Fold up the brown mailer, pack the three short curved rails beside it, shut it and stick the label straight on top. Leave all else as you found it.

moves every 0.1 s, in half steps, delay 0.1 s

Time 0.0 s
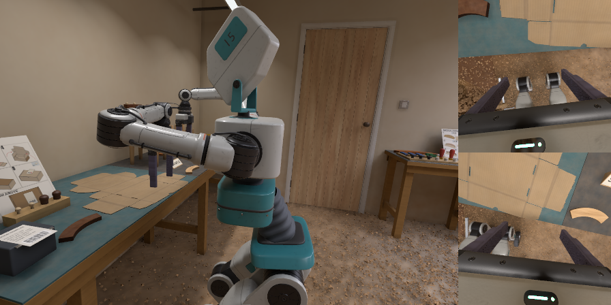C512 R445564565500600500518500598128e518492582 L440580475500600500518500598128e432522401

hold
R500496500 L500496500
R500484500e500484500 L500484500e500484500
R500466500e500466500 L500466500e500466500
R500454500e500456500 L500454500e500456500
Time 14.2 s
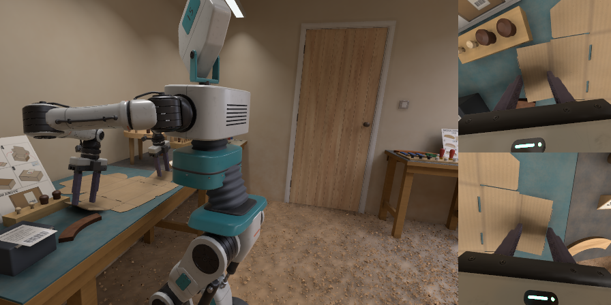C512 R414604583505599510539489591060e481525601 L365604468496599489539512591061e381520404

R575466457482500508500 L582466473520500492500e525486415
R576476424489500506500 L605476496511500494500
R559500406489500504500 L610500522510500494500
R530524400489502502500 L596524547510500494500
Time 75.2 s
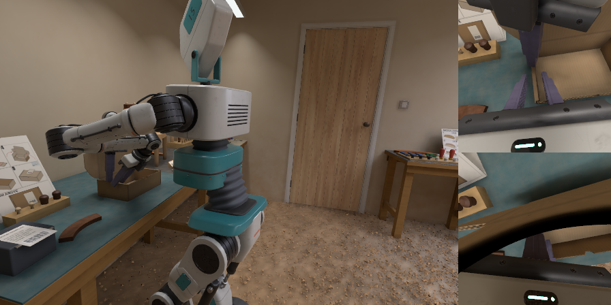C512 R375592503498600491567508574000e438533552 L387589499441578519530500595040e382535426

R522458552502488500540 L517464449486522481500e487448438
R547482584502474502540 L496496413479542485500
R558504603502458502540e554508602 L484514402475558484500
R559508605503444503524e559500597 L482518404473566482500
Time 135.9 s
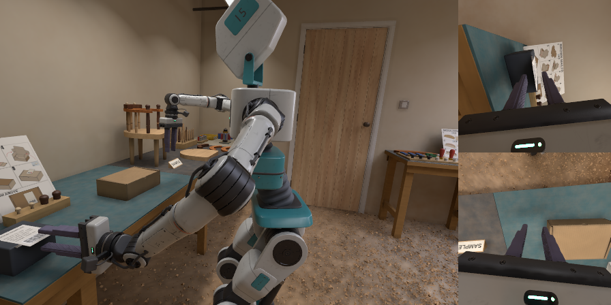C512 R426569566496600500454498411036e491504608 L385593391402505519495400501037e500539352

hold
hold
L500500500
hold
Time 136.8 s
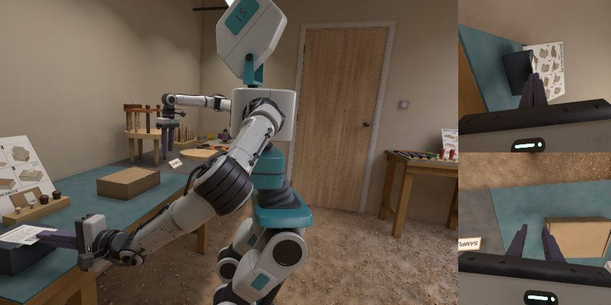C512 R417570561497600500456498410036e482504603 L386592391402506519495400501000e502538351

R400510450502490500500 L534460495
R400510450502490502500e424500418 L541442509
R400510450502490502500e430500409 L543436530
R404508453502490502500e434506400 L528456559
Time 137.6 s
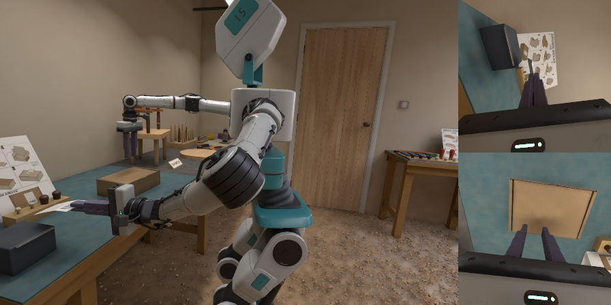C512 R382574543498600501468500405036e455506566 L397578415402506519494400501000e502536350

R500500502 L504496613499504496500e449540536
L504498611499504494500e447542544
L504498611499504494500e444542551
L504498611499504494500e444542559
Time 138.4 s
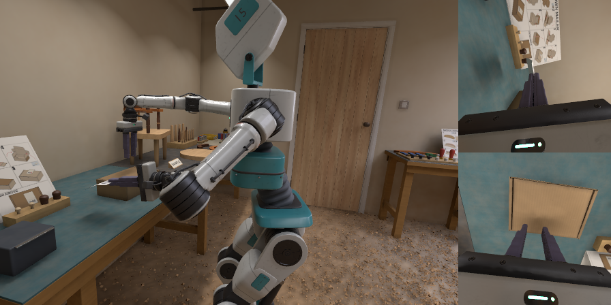C512 R382574543497600501468500405036e455506567 L398577465404515524486401504000e478554376

L504498611499504494500e456528589
L504498611499504496500e462524592
L505496610499504496500e467518595
L507496610499504494500e472512598
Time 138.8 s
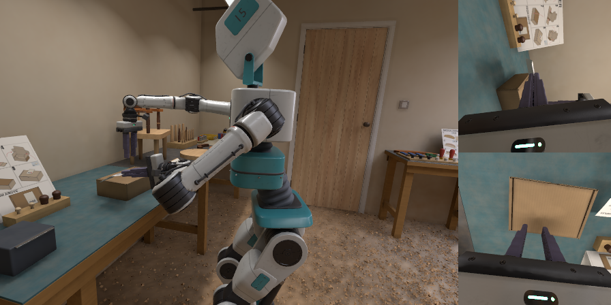C512 R382574543497600501468500405036e455506567 L399577490405518527482402505000e468559397

L506498612499504494500e480508600
L504498611497504493500e498518602
L504496611497506493500e523534603
L506498612e538540607
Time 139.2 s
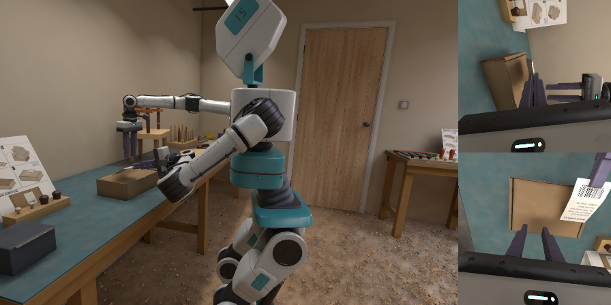C512 R382574543497600501468500405036e455506567 L400576515407524529478403507000e468564421

L507498610499504496500e546532608
L506500575499504496500e537518576
L502500529e517508526
hold
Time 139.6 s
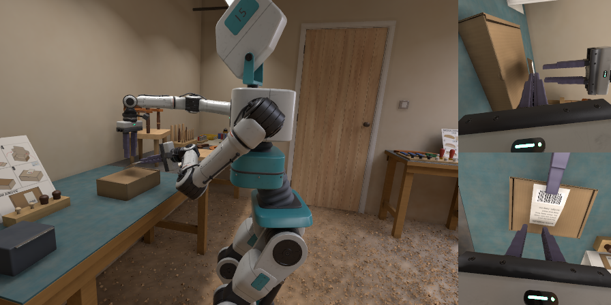C512 R382574543497600501468500405036e455506567 L401576532408526531475403509000e475568438

hold
hold
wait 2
L498502498
hold
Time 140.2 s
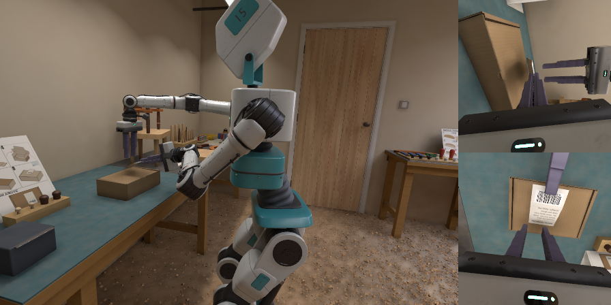C512 R382574543497600501468500405036e455506567 L401576532409526531476403509000e475568437

hold
R487522483500498500500 L482504506500498500500
R478542469500496500500 L468510514502496500500
R485532474500496500500 L477516511
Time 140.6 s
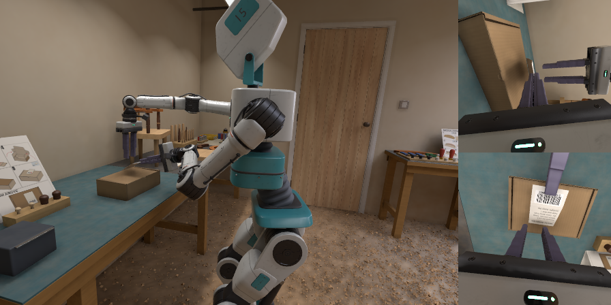C512 R380577541497600501469500405036e454509561 L398576532408526530476403508000e475567440

R495514493 L493522503
R502524500 L504528501
R502546498 L507532497
R502550498 L511534496
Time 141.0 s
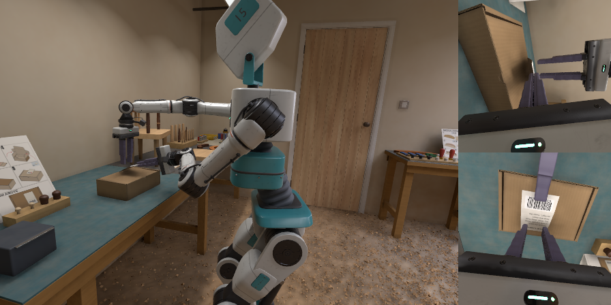C512 R380584539497600501470500405036e453513560 L396582533408525530476403507000e476569440

R500540500 L515528495e506506493
R500534502 L511516496e501502494
R500528500 L502504498500500500514
R500516500
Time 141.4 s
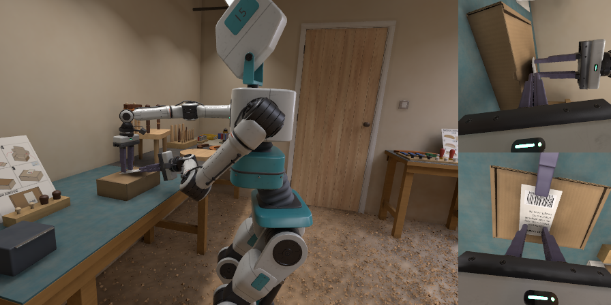C512 R380592539497600501470500405036e453516560 L399587532408525530476403507000e477570439

hold
hold
hold
hold
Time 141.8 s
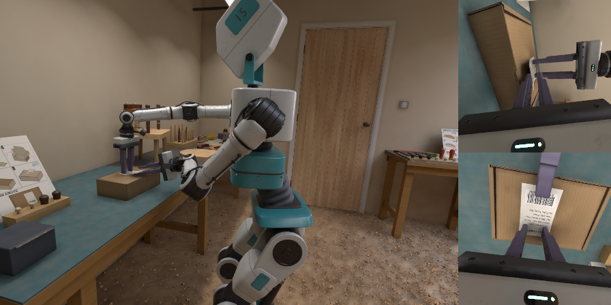C512 R380592539497600501470500405036e453516560 L399587532408525530476403507014e477570439

L502502498
L520498492
R500510498 L544494485
R505500497 L568482478
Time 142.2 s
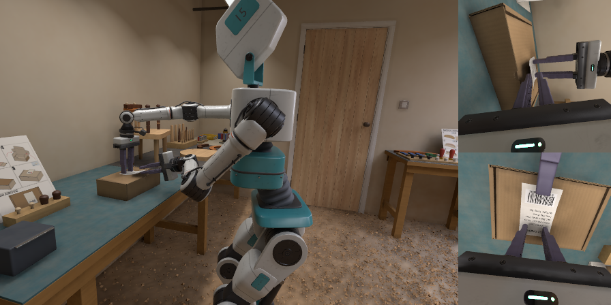C512 R380592539497600501470500405036e453516560 L404586531408525530476403507014e479572437

R513488495 L584470473498500500540e519522471
R537486488 L568448478500500500540e508510483
R555494481e521480562 L544430485500498500540e498498500
R539514488 L531422488500498500540e494492509
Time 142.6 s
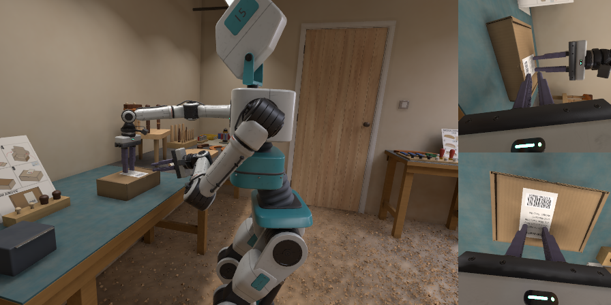C512 R385591537496600501470500405036e456513569 L418577526408526530475403507014e481575433

R513524495 L527426489500500500540e493492513
R502520498 L516456493500500500540e495494511
R502510498 L504486499500498500537
R507500497
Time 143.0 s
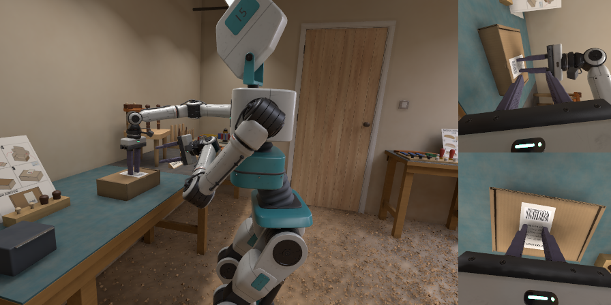C512 R389593536496600501470500405036e457514570 L423565525408526530475403507054e480574434

R518488494
R538486486
R553496481
R539514488
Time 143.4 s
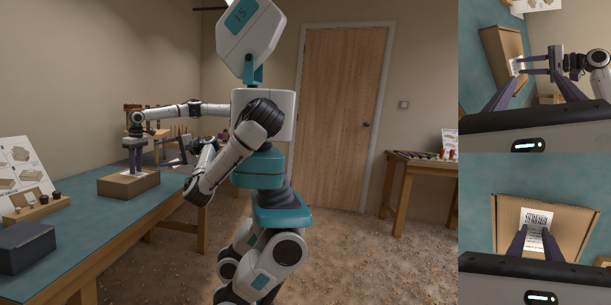C512 R395591533496600501470500405036e459512576 L422565525408526529475403507091e480574435

R513524497
R500518498
hold
hold
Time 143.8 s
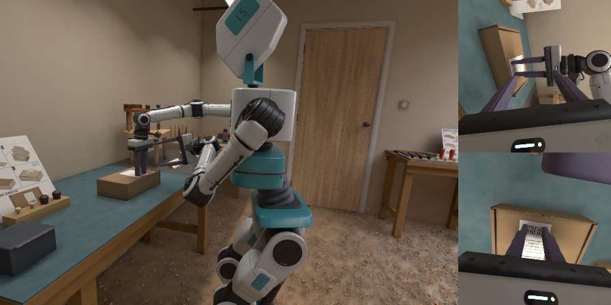C512 R399593533496600501470500405036e460513577 L423565525408526529475403507091e480574435

hold
R498488500
R500458500500500500540
R503420507500500502540e509460514
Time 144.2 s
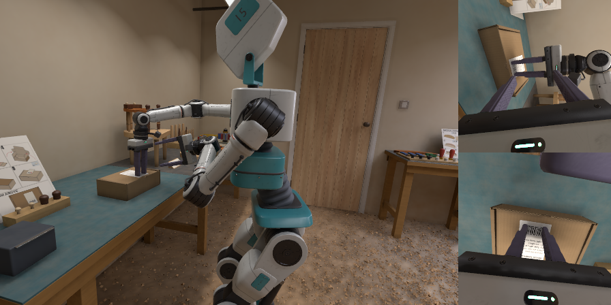C512 R398591533497600501470500405036e460512577 L422565525408526529475403507091e480574435

R512402521500500500540e516448522
R526414549500500500540e531454544
R542434572500500500540
R549442584498500498534
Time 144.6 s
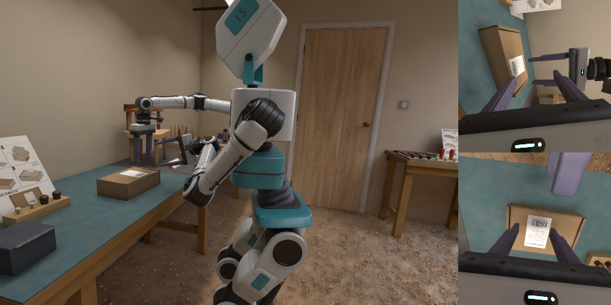C512 R404570543496600501470500405076e467502587 L422565525408526529475403507091e480574435

R546448580
R529470547 L500500500
R509490514
R500500500
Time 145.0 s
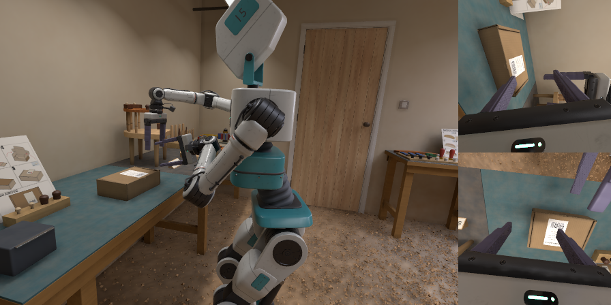C512 R411563554496600500470499405110e475500596 L423565525408526529475403507091e480574435

hold
hold
hold
hold
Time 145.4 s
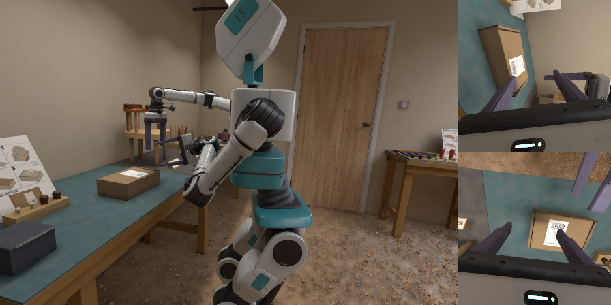C512 R410563554497600501470499405110e475500596 L422565525408526529475403507091e480574435

hold
hold
hold
hold
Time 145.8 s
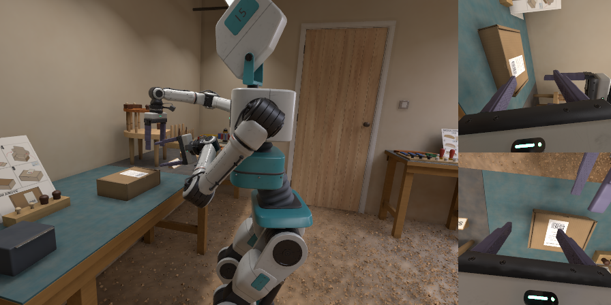C512 R410563554497600501470500405110e475500596 L422565525408526529475403507091e480574435

hold
hold
hold
hold
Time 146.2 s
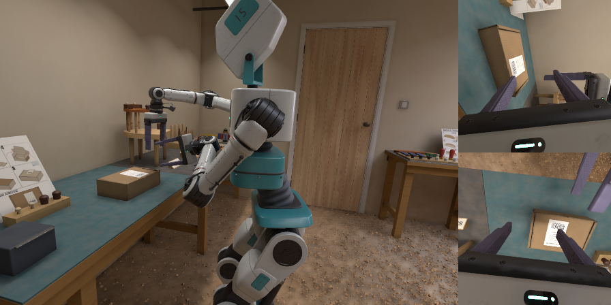C512 R410563554497600501470500405110e475500596 L422565525408526529475403507091e480574435

done
